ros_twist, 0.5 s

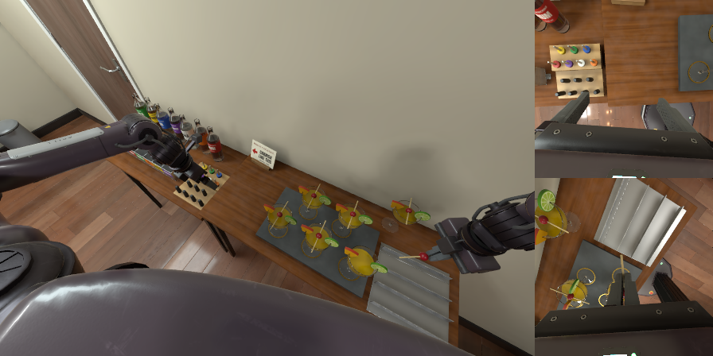R 355 -379 287, 1 0 -100, -96 -27 -1, 3. L 473 342 243, 27 -13 -96, -43 -90 0, 110. Base. Camera 125 17 822, 57 14 -81, 23 -97 0

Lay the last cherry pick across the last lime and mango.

right_twist: {linear: {x: 0.016, y: 0.178, z: -0.077}, angular: {x: -0.01, y: 0.00, z: 1.25}}
right_gripper: {position: 0.004}
left_twist: {linear: {x: 0.000, y: 0.001, z: 0.000}, angular: {x: 0.00, y: 0.00, z: 0.00}}
left_gripper: {position: 0.110}
cmd_vel: {linear: {x: 0.000, y: 0.000}, angular: {z: 0.000}}
